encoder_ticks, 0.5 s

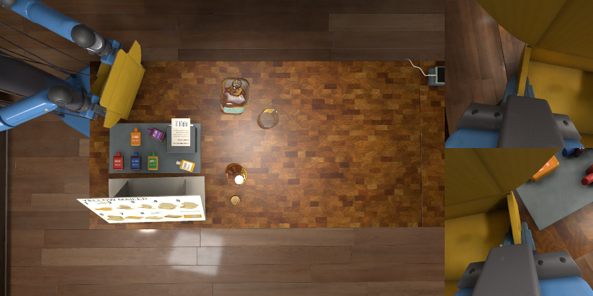R joints -21 -25 121 -21 -72 43, 379 -179 27, 50 -17 -85, -32 -95 0, 13. L joints -28 -9 109 -5 -68 10, 454 39 26, 49 -17 -85, -32 -95 0, 13. Torso joints 802. Base. Camera 845 -337 1175, 1 2 -100, 100 2 1
1804,1766,3421,1811,1231,2532,13,1730,1943,3283,1989,1272,2161,13,802,0,0,2048

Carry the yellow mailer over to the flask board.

1806,1770,3416,1813,1230,2529,28,1733,1945,3279,1994,1276,2157,28,802,0,0,2048
